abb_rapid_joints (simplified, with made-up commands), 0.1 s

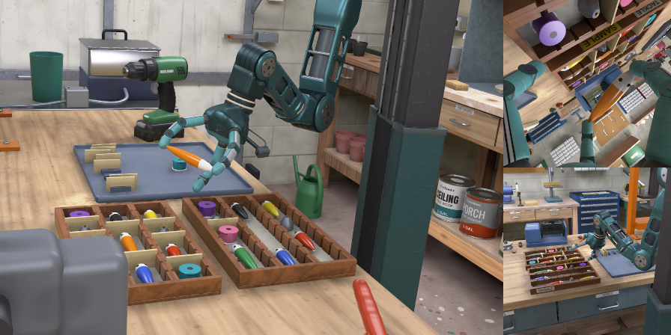R joints -44 8 119 -11 -111 -16, 425 302 108, 59 56 -59, 22 58 78, 120, tips 0 -68 153, 59 34 152, -59 34 153. Torso joints 770. Base. Camera 538 1486 490, -18 -94 -30, -98 16 8
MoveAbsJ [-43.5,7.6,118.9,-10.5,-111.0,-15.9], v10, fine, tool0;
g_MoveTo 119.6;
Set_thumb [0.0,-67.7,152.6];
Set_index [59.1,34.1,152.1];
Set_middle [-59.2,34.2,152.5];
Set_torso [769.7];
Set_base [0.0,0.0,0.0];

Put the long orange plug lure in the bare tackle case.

MoveAbsJ [-47.8,9.5,117.3,-19.0,-110.9,-32.4], v400, fine, tool0;
g_MoveTo 104.5;
Set_thumb [0.0,-67.4,152.0];
Set_index [54.0,31.1,153.1];
Set_middle [-54.5,31.4,153.4];
